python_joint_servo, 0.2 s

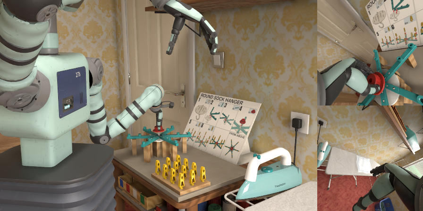R joints 121 69 -78 107 -119 103 -147, 452 -148 538, 0 0 -100, 100 0 0, 81, tips 13 -10 103, 18 89 104, 3 90 105. L joints -4 18 39 124 43 -144 110, 223 561 154, 0 0 -100, 14 -99 0, 26, tips 13 -19 104, 18 -57 105, 3 -58 105. Torso joints 335. Base. Camera 534 -905 567, -20 96 -20, 98 20 -3
right.servo_j([2.103, 1.203, -1.354, 1.867, -2.080, 1.793, -2.559])
right.gripper.move(0.081)
right.move_thumb(0.013, -0.010, 0.103)
right.move_index(0.018, 0.089, 0.104)
right.move_middle(0.003, 0.090, 0.105)
left.servo_j([-0.068, 0.313, 0.683, 2.170, 0.742, -2.520, 1.925])
left.gripper.move(0.026)
left.move_thumb(0.013, -0.019, 0.104)
left.move_index(0.018, -0.057, 0.105)
left.move_middle(0.003, -0.058, 0.105)
torso.move(0.335)
base.move(0.000, 0.000, 0.000)

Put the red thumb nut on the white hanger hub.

right.servo_j([2.102, 1.203, -1.355, 1.865, -2.080, 1.792, -2.560])
left.servo_j([-0.067, 0.312, 0.682, 2.167, 0.741, -2.518, 1.924])
left.gripper.move(0.012)
left.move_thumb(0.013, -0.030, 0.102)
left.move_index(0.018, -0.052, 0.104)
left.move_middle(0.004, -0.053, 0.104)
